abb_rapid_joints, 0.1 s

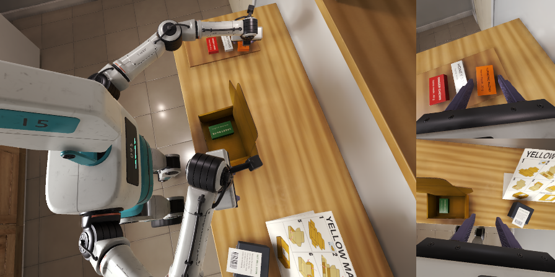R joints 126 35 -87 97 113 -104 65, 434 -151 1176, 21 0 -98, 0 -100 0, 60. L joints 92 39 -105 41 70 -80 88, 621 563 905, 7 51 -86, 99 -14 0, 72. Torso joints 339. Base. Camera 404 -234 1852, -3 33 -94, 99 -14 -8
T_ROB_R: MoveAbsJ [126.4,35.4,-86.8,96.9,112.5,-104.5,65.0], vmax, fine, tool0;
T_ROB_R: g_MoveTo 60.2;
T_ROB_L: MoveAbsJ [91.8,38.7,-105.2,41.2,70.2,-79.7,88.3], vmax, fine, tool0;
T_ROB_L: g_MoveTo 72.1;
Set_torso [338.5];
Set_base [0.0,0.0,0.0];

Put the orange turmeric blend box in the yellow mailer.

T_ROB_L: MoveAbsJ [89.9,38.3,-104.8,40.4,70.0,-78.1,88.8], vmax, fine, tool0;
Set_base [0.0,0.1,0.0];
